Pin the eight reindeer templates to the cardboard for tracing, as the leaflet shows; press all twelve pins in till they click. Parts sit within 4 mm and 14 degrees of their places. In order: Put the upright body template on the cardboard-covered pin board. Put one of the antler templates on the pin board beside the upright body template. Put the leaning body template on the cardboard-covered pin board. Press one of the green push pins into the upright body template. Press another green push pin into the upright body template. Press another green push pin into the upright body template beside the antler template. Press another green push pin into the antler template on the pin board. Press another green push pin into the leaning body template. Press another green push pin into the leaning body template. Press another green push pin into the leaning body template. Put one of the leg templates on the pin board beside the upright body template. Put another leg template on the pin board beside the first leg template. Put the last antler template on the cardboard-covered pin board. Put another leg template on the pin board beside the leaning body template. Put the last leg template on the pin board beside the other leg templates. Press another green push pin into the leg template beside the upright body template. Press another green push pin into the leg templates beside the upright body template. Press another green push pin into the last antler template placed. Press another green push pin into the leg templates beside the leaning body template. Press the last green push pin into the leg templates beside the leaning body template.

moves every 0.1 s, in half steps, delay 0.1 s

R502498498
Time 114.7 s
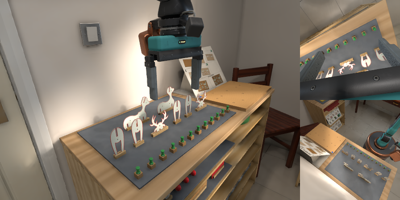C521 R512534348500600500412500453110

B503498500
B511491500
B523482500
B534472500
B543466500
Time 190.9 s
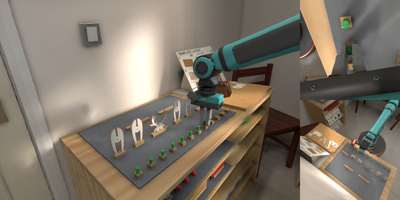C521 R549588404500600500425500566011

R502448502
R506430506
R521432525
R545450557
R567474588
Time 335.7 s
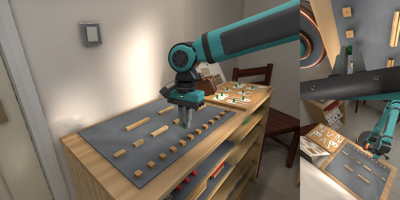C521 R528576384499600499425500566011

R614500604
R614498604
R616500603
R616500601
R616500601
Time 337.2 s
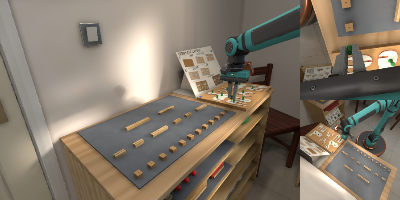C521 R596576446499600500425500566011

R614502604
R614500604
R614500604
R614500604
R614500602
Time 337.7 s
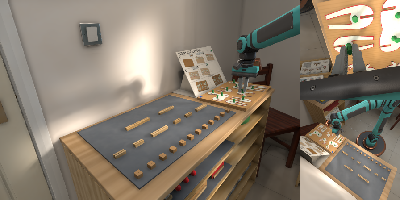C521 R619577467499600500425500566011

R614500602
R614500602
R612500602
R612502604
R612502602
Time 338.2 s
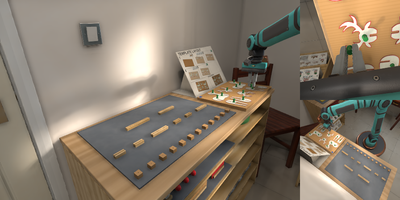C521 R642577488500600500425500566011

R612500602
R612500602
R612500602
R595510587
R570528562
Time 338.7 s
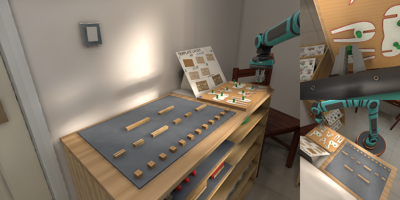C521 R664578509500600500425500566011

R538534534
R517526513
hold
hold
hold
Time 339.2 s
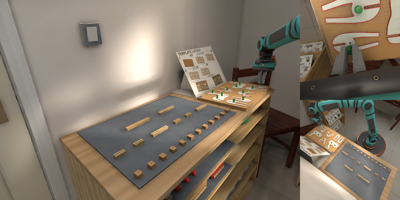C521 R669583513500600500425500566011

hold
hold
R496498496
hold
R496498496
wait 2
R500500498
R498504500
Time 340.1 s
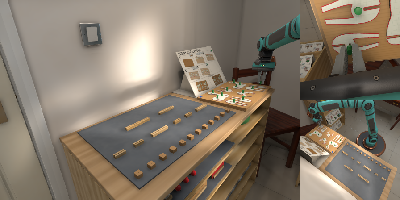C521 R669583513500600500425500566011

R498508500
R498510500
R500512498
R500512498
R500512498
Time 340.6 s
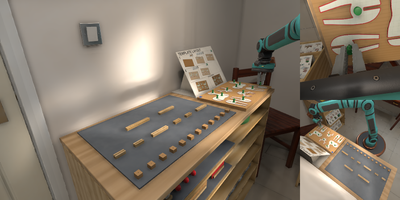C521 R669585513500600500425500566011

R500514498
R500516498
R500518498
R500518498
R500514498
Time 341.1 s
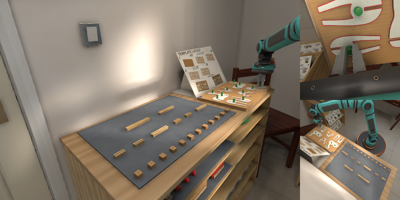C521 R669587513500600501425500566011

R500500498
R500498498
hold
hold
R500496498
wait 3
R500496498500500500524
hold
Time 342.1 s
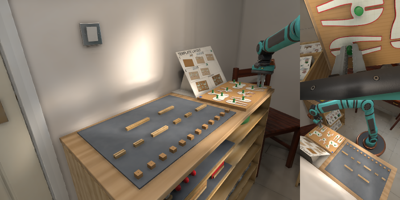C521 R669588513500600500425500566011

hold
hold
hold
R498482498
R498464498
R500436496
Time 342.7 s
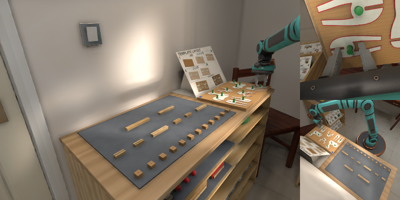C521 R669586514500600500425500566035

R504412492
R513396483
R522388473
R526398468
R524416471
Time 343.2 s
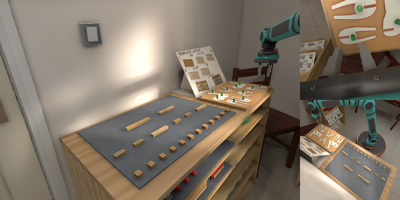C521 R671567510500600500425500566035

R517444479
R509470487
hold
hold
hold
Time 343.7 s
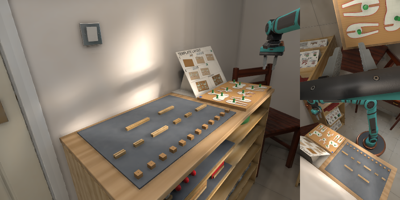C521 R674560508500600500425500566035

hold
hold
hold
hold
hold
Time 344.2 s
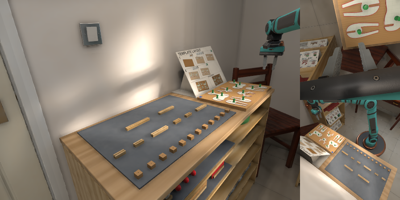C521 R674560508500600500425500566035

hold
hold
hold
hold
hold
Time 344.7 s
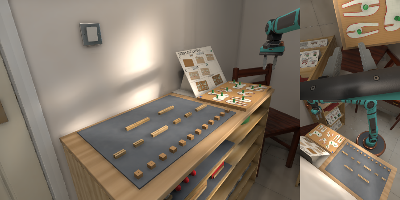C521 R674560508500600500425500566035

done
